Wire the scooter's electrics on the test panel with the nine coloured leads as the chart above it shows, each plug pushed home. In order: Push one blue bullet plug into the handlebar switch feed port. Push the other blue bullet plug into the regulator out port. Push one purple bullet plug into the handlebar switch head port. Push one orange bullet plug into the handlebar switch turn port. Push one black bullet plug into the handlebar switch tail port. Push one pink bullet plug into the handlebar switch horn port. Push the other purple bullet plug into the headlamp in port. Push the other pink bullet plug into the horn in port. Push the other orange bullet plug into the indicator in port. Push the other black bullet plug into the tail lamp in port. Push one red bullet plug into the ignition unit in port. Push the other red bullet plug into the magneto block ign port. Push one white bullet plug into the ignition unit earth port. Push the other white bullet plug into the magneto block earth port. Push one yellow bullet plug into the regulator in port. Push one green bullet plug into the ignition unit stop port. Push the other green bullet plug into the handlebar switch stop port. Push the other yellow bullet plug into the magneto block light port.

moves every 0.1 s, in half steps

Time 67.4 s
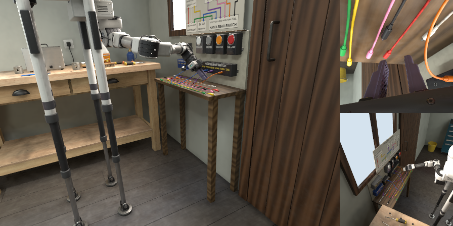C519 R554559566557577472545500589026e477507504

R489522498498538501500
R490522500500538500500
R493522500500534500500e525522536
R493520500500530500500e521516531
R496516501498522501500
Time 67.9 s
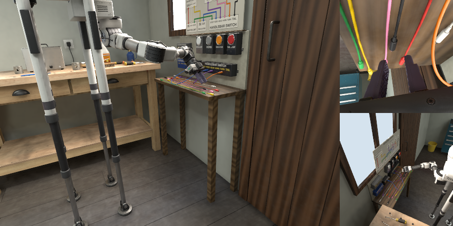C519 R551565566546577455570500571026e483514512

R496512501500514500500
R498506501500508500500
hold
hold
hold
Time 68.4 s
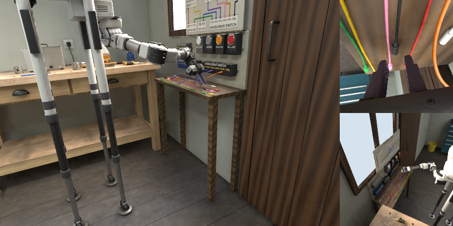C519 R551566566542577452575500566026e484515514

R504514495500498500500
R510528490
R508532491
R504526495
hold
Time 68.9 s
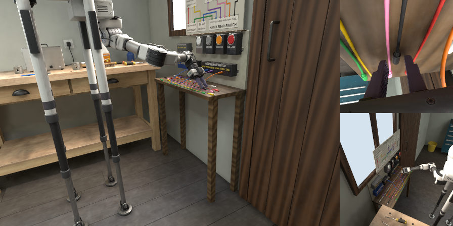C519 R552572565543577452575500567026e483518514

hold
R501500502
hold
R500500500500500500488
hold
hold
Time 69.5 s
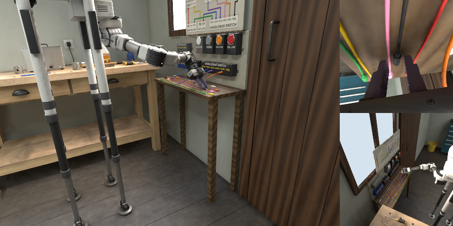C519 R552572565543577452575500567020e483518514

hold
R501500502
R505500504
R509500506
R512500506
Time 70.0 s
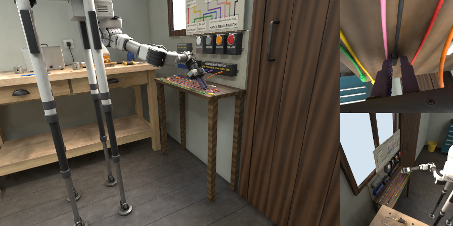C519 R553572565543577452575500567014e484518515

R512502506e509494508
R508506504
R503510500
R500508500
hold
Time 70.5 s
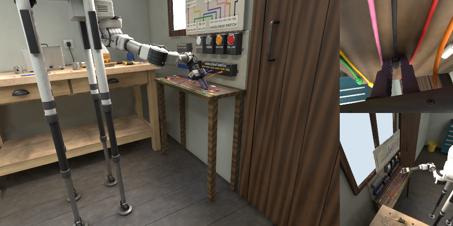C519 R555574566543577452575500567014e485518516

hold
R500500500500500500485
hold
hold
hold
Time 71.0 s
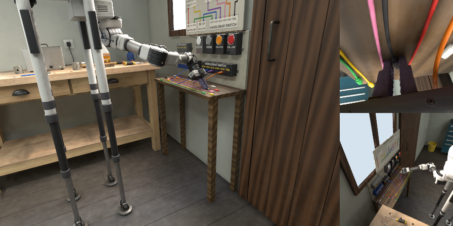C519 R555574566543577452575500567010e485518516

hold
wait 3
R500480500
R500464500500498500500
R503460500500488500500
R504468499500478500500e489470473
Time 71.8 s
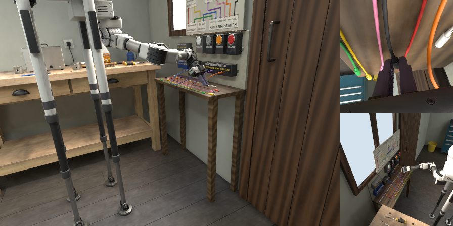C519 R555567566545577454571500571010e484516515

R506474498500468500500
R506476498500464500500
R507480500500462500500
R509482498500462500500
R509484498500462500500e471474465
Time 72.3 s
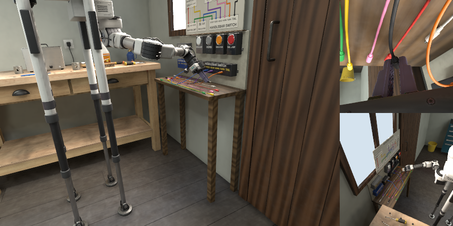C519 R557562566557577471545501589010e479509506

R512486499502462499500e469476466
R512486499502462499500e470474467
R513488497500462500500
R514486499500462500500
R518484501500462500500
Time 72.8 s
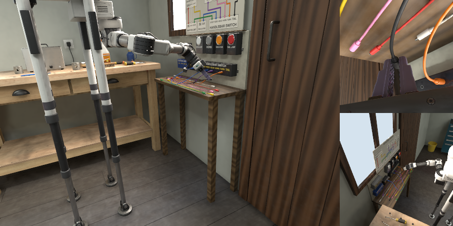C519 R560559565563577491513500599010e471503498

R522486499500462500500
R524486499500462500500e483472485
R528486501502462499500
R531484504502462499500
R536486505502462499500
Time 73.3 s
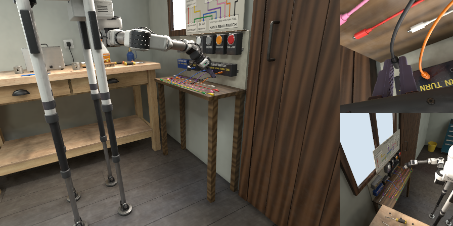C519 R567555566562577513480500598010e467497495

R539486505500462500500
R540490507499466498500
R536492508499472498500e516486511
R528494507502478499500e515490506
R518496504502486499500e512494509
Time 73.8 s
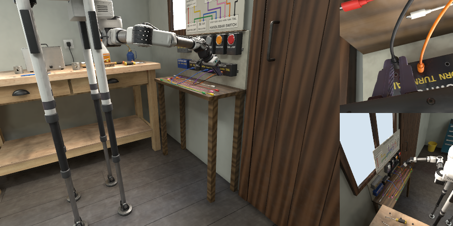C519 R576553568557577529456500590010e471493497

R508498501500492500500
hold
R500502500
hold
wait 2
R513496497500498500500
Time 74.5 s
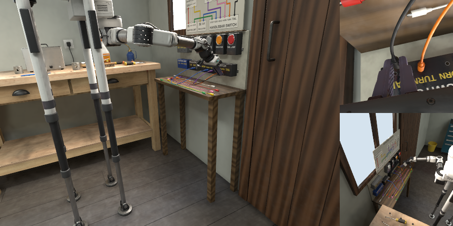C519 R577553568557577530454500589010e471493497

R526494498498496501500
R530494500498496501500
R527498502
R522498506
R518500507
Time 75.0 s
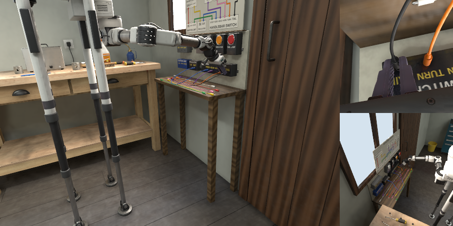C519 R583552568555578530452500587010e476493501

R513500507
R516500508
R520500510
R521502511
hold
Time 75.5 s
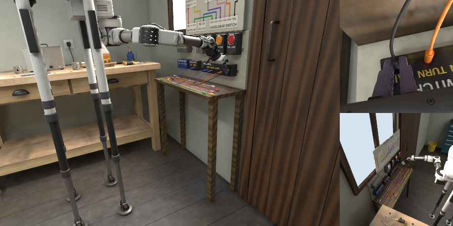C519 R585552569554578530452500588011e478494503

hold
R508500504
R504500502e499500498
Re499500498
hold
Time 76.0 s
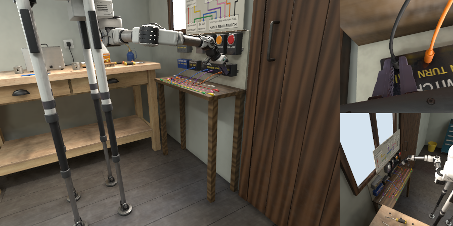C519 R585552569555578530452500588010e478493503

hold
hold
R500500500500500500500
hold
hold
hold
R500500500500500500513
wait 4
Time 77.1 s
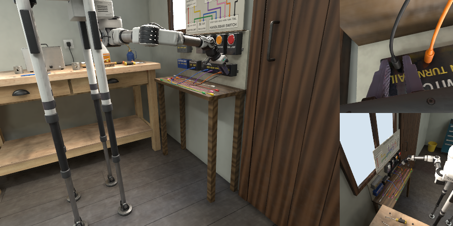C519 R585552569555578530452500588023e478493503

hold
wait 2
R495484496502500499500
R487468493502504499496
R482468486502516499500
R481480482500526500500
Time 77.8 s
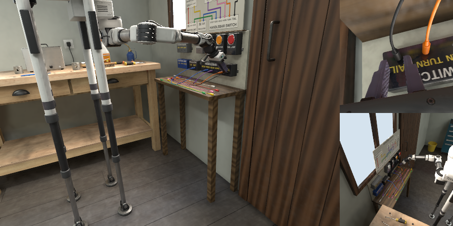C519 R583547567558577527458500591023e475491500

R479492479500534500500
R477496477498538501500e488476491
R477500477500540503500e495482496
R479502479501542502500e500492500
R480504480501542502500e500498500
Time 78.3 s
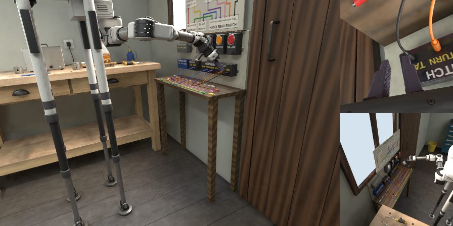C519 R577546561563578506491500600019e473487499

R480506480500540500500
R481508482498540501500
R483508485498540501500
R485512487500540500500
R485512487500542500500e523506520
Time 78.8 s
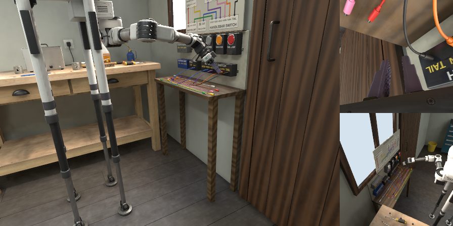C519 R573549557561578483527500596019e476489501

R486512488501542502500e524502522
R486512488500540500500e527504525
R485516487498540501500e524512522
R483516488498540501500e524514522
R480522487500540500500e523514523
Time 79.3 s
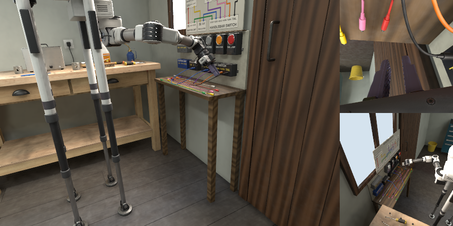C519 R569552554551578463559500581019e482491506

R478526484500540500500
R474532482498540501500
R469540483498540501500
R467546483499538498500
R469546483499534498500
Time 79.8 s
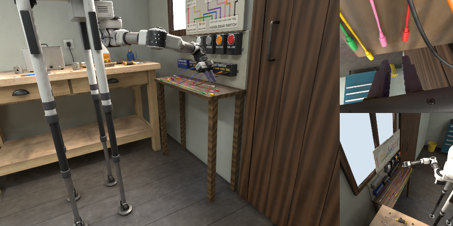C519 R561561549536577447583500556019e485497510

R476538485498526501500e504524509
R483526491498518501500e503514508
R491514494500510500500e504502505
R496506498e501502502
hold
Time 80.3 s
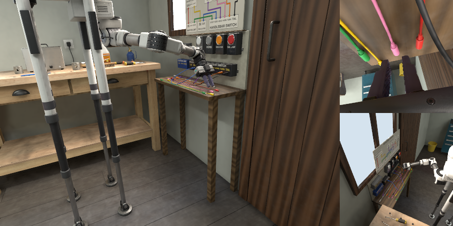C519 R559566548529577443589500546019e486501512

hold
R504514492
R507528487
R507532487
R505524494
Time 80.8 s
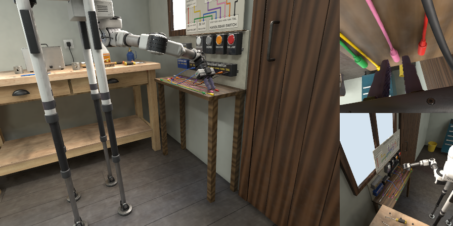C519 R560571546529577443589500546019e485503512

R503520498
R500518500
R500512500
hold
hold
R500502500500500500480
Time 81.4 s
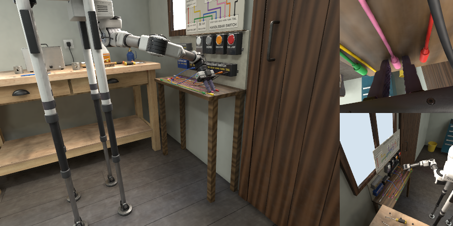C519 R560573545529577443589500546019e485505512

hold
hold
hold
hold
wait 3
R501482502
